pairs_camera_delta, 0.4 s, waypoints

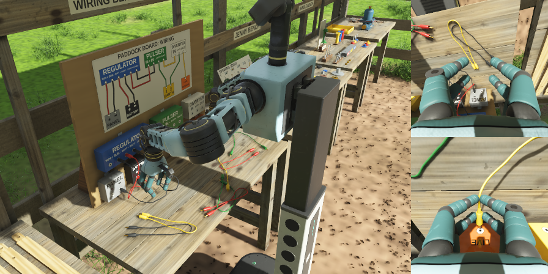R 46 -28 1934, -1 86 51, -56 41 -71, 0, tips 19 -8 129, 19 8 129, -19 11 130, -19 -12 131. L -174 179 1225, -3 85 53, -70 36 -62, 35, tips 19 26 131, 19 -26 131, -19 -26 131, -19 26 131. Base. Camera 992, -2 -87 -49

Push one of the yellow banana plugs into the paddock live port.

R: position x=-10 y=-3 z=+3 rotation rx=-0.9 ry=+0.7 rz=-0.6 thumb thumb_x=+0 thumb_y=+15 thumb_z=-8 index index_x=+0 index_y=-22 index_z=-13 middle middle_x=+0 middle_y=-26 middle_z=-14 ring ring_x=+0 ring_y=+27 ring_z=-15 | L: position x=+0 y=+0 z=+0 grip=+1 thumb thumb_x=+0 thumb_y=+0 thumb_z=+0 index index_x=+0 index_y=+0 index_z=+0 middle middle_x=+0 middle_y=+0 middle_z=+0 ring ring_x=+0 ring_y=+0 ring_z=+0 | base forward=+0 left=+0 turn_left=+0.0
